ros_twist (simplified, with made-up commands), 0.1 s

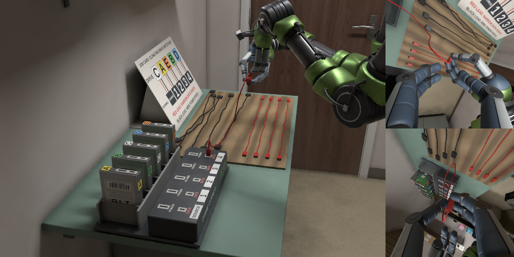R 494 -252 238, 25 71 -66, -84 -18 -52, 5, tips 0 -12 145, 12 9 147, -12 13 147. L 472 -222 298, 20 -33 -92, 31 -87 37, 32, tips 0 25 146, 12 -24 146, -12 -24 147. Base. Camera 315 1092 690, 25 -87 -43, -96 -26 -2

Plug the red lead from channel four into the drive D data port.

right_twist: {linear: {x: 0.000, y: 0.000, z: 0.000}, angular: {x: 0.00, y: 0.00, z: 0.00}}
right_gripper: {position: 0.000}
right_thumb: {thumb_x: 0.000, thumb_y: 0.000, thumb_z: 0.000}
right_index: {index_x: 0.000, index_y: 0.000, index_z: 0.000}
right_middle: {middle_x: 0.000, middle_y: 0.000, middle_z: 0.000}
left_twist: {linear: {x: 0.022, y: -0.030, z: -0.093}, angular: {x: -0.03, y: 0.03, z: 0.00}}
left_gripper: {position: 0.032}
left_thumb: {thumb_x: 0.000, thumb_y: 0.000, thumb_z: 0.000}
left_index: {index_x: 0.000, index_y: 0.000, index_z: 0.000}
left_middle: {middle_x: 0.000, middle_y: 0.000, middle_z: 0.000}
cmd_vel: {linear: {x: 0.000, y: 0.000}, angular: {z: 0.00}}
